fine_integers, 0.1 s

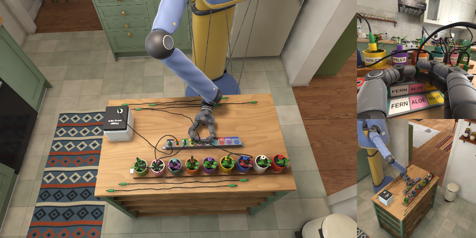R 783 -523 945, 82 -57 -2, -57 -82 2, 3, tips 0 -13 159, 15 10 161, -15 14 161. Base. Camera 1235 -769 2071, -48 15 -87, 37 93 -4
78287,-52319,94479,18962,-5756,18412,258,0,-1318,15910,1517,989,16060,-1517,1390,16080,0,0,0

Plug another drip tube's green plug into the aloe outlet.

78263,-52364,94231,18926,-5825,18505,0,0,965,14191,1517,-897,14826,-1517,-709,14847,0,0,0
